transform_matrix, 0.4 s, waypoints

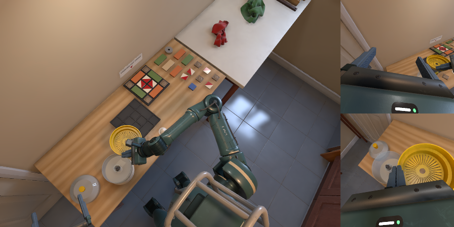R 430 77 221, 41 57 -71, 81 -58 0, 1. L 374 319 468, 96 -17 -24, -25 -89 -38, 110. Base. Camera 235 83 1144, 22 -31 -93, -65 -76 9
right matrix: 0.416 0.811 0.411 0.430 0.577 -0.584 0.571 0.077 0.703 0.000 -0.711 0.221; gripper: 0.001
left matrix: 0.151 -0.252 0.956 0.374 -0.428 -0.888 -0.167 0.319 0.891 -0.384 -0.242 0.468; gripper: 0.110
base: 0.000 0.000 0.000

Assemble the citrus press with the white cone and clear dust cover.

right matrix: 0.383 0.811 0.443 0.377 0.594 -0.583 0.554 0.163 0.707 0.051 -0.705 0.219; gripper: 0.000
